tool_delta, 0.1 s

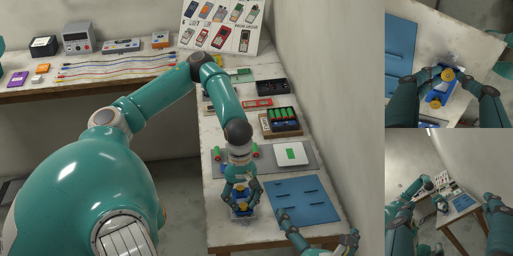R 168 712 759, 7 7 99, 90 42 -10, 126, tips 0 -75 146, 12 74 147, -12 74 147. L 39 946 1123, -1 100 -1, -94 -2 -34, 25, tips 0 22 146, 12 -21 147, -12 -20 147. Base. Camera 995, -6 52 85, 99 11 0

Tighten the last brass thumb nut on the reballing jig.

R500500500 L501500500500501443499t500500499i500501500m500500500 B500500500
